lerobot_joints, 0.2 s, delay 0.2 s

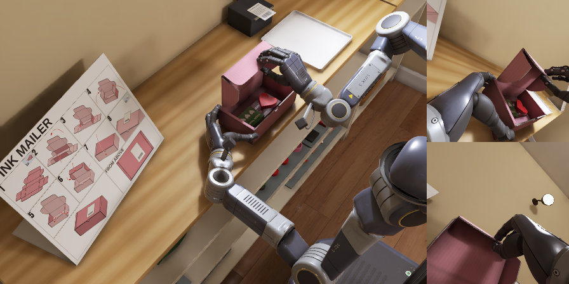R joints 28 66 -118 101 -51 -92 111, 560 -57 969, 95 -1 -30, 30 0 95, 10, tips 14 37 124, 16 61 126, 4 63 127, -13 60 124, -27 55 109. L joints 46 24 -51 76 97 -53 -3, 548 66 851, -5 -97 -22, -100 6 -5, 96, tips 15 22 118, 22 -115 119, 4 -112 122, -12 -110 120, -29 -106 101. Torso joints 512. Base. Camera 87 763 1816, 38 -49 -79, -78 -63 1
{"right_j1.pos": 28.0, "right_j2.pos": 65.6, "right_j3.pos": -118.0, "right_j4.pos": 100.7, "right_j5.pos": -51.3, "right_j6.pos": -92.3, "right_j7.pos": 110.6, "right_grip.pos": 10, "right_thumb_x.pos": 14.4, "right_thumb_y.pos": 37.1, "right_thumb_z.pos": 123.9, "right_index_x.pos": 15.9, "right_index_y.pos": 60.9, "right_index_z.pos": 126.4, "right_middle_x.pos": 4.1, "right_middle_y.pos": 63.2, "right_middle_z.pos": 127.3, "right_ring_x.pos": -13.2, "right_ring_y.pos": 60.0, "right_ring_z.pos": 123.9, "right_little_x.pos": -26.8, "right_little_y.pos": 55.4, "right_little_z.pos": 108.6, "left_j1.pos": 46.0, "left_j2.pos": 23.7, "left_j3.pos": -51.3, "left_j4.pos": 75.8, "left_j5.pos": 97.1, "left_j6.pos": -52.8, "left_j7.pos": -2.7, "left_grip.pos": 100, "left_thumb_x.pos": 15.5, "left_thumb_y.pos": 21.7, "left_thumb_z.pos": 117.6, "left_index_x.pos": 21.6, "left_index_y.pos": -115.0, "left_index_z.pos": 119.0, "left_middle_x.pos": 4.0, "left_middle_y.pos": -112.2, "left_middle_z.pos": 121.5, "left_ring_x.pos": -12.4, "left_ring_y.pos": -110.4, "left_ring_z.pos": 119.9, "left_little_x.pos": -28.5, "left_little_y.pos": -106.0, "left_little_z.pos": 100.9, "t1.pos": 512.3, "forward.pos": 0.0, "left.pos": 0.0, "turn_left.pos": 0.0}

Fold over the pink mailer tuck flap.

{"right_j1.pos": 30.5, "right_j2.pos": 67.3, "right_j3.pos": -113.7, "right_j4.pos": 114.1, "right_j5.pos": -40.2, "right_j6.pos": -93.6, "right_j7.pos": 100.3, "right_grip.pos": 41, "right_thumb_x.pos": 14.9, "right_thumb_y.pos": 20.7, "right_thumb_z.pos": 124.8, "right_index_x.pos": 18.6, "right_index_y.pos": 74.4, "right_index_z.pos": 125.3, "right_middle_x.pos": 4.0, "right_middle_y.pos": 74.2, "right_middle_z.pos": 125.9, "right_ring_x.pos": -12.1, "right_ring_y.pos": 75.2, "right_ring_z.pos": 120.9, "right_little_x.pos": -27.8, "right_little_y.pos": 74.7, "right_little_z.pos": 109.3, "left_j1.pos": 46.1, "left_j2.pos": 23.6, "left_j3.pos": -51.3, "left_j4.pos": 75.8, "left_j5.pos": 97.0, "left_j6.pos": -52.8, "left_j7.pos": -2.9, "left_grip.pos": 100, "left_thumb_x.pos": 12.4, "left_thumb_y.pos": 13.6, "left_thumb_z.pos": 119.7, "left_index_x.pos": 21.2, "left_index_y.pos": -107.9, "left_index_z.pos": 122.2, "left_middle_x.pos": 4.7, "left_middle_y.pos": -108.0, "left_middle_z.pos": 123.0, "left_ring_x.pos": -12.1, "left_ring_y.pos": -102.9, "left_ring_z.pos": 122.2, "left_little_x.pos": -28.5, "left_little_y.pos": -105.9, "left_little_z.pos": 101.0, "t1.pos": 513.1, "forward.pos": 0.0, "left.pos": 0.0, "turn_left.pos": 0.0}
